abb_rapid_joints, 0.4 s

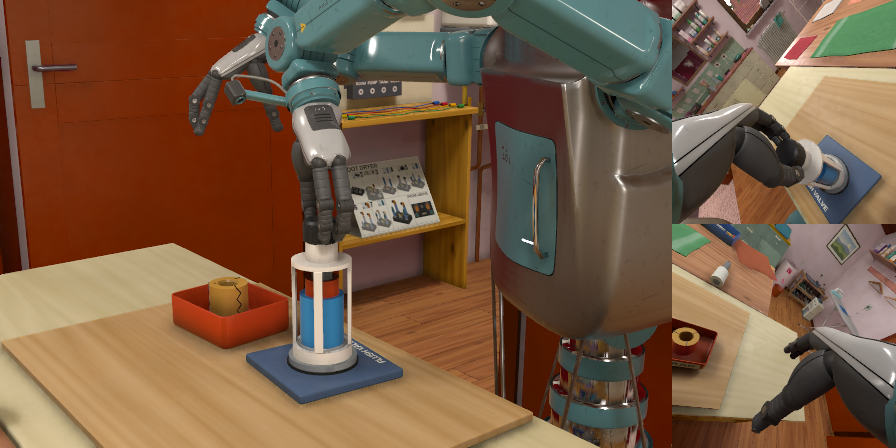R joints 96 44 -63 116 62 -98 63, 526 -181 260, 0 0 -100, 100 0 0, 96, tips 15 -12 123, 21 106 124, 4 106 125. L joints 130 16 -122 96 109 -103 165, 475 176 194, 0 0 -100, 14 -99 0, 45, tips 15 -17 124, 21 -77 126, 5 -77 125. Torso joints 252. Base. Camera 670 1128 447, -21 -94 -25, -98 22 -1
T_ROB_R: MoveAbsJ [95.6,44.0,-63.4,115.6,62.3,-97.9,62.6], vmax, fine, tool0;
T_ROB_R: g_MoveTo 96.0;
T_ROB_R: Set_thumb [15.0,-12.0,123.1];
T_ROB_R: Set_index [21.2,105.6,124.3];
T_ROB_R: Set_middle [4.0,106.3,125.3];
T_ROB_L: MoveAbsJ [129.9,16.0,-121.7,96.4,109.0,-102.8,165.0], vmax, fine, tool0;
T_ROB_L: g_MoveTo 45.2;
T_ROB_L: Set_thumb [15.0,-17.0,124.1];
T_ROB_L: Set_index [21.0,-76.9,125.6];
T_ROB_L: Set_middle [4.7,-77.4,125.1];
Set_torso [252.4];
Set_base [0.0,0.0,0.0];

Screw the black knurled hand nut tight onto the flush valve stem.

T_ROB_L: MoveAbsJ [130.2,16.4,-121.6,97.9,107.5,-102.2,163.2], vmax, fine, tool0;
T_ROB_L: g_MoveTo 34.6;
T_ROB_L: Set_thumb [15.0,-21.7,124.2];
T_ROB_L: Set_index [21.0,-70.0,125.6];
T_ROB_L: Set_middle [4.5,-72.5,125.1];
